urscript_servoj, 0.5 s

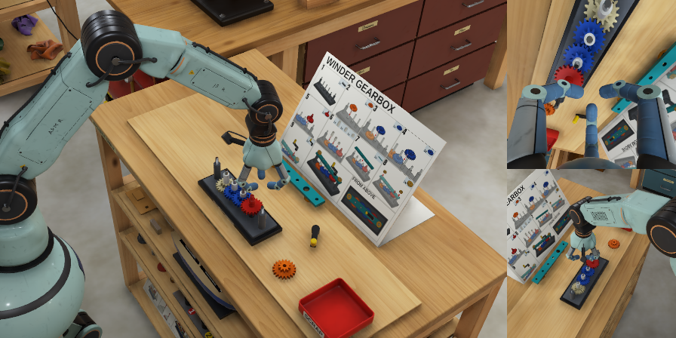R joints 25 29 93 5 49 -20, 481 -220 105, 3 0 -100, 99 -13 3, 26, tips 0 -21 132, 18 11 133, -18 11 133. Torso joints 279. Base. Camera -289 -1022 1222, 49 53 -69, 75 -66 2
servoj([0.4291, 0.5095, 1.6191, 0.0918, 0.8626, -0.3547])
rq_move(208)
set_thumb([0.000, -0.021, 0.132])
set_index([0.018, 0.011, 0.133])
set_middle([-0.018, 0.011, 0.133])
set_torso([0.279])
set_base([0.000, 0.000, 0.0000])

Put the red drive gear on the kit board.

servoj([0.4674, 0.4792, 1.7223, 0.0846, 0.8272, -0.3930])
rq_move(209)
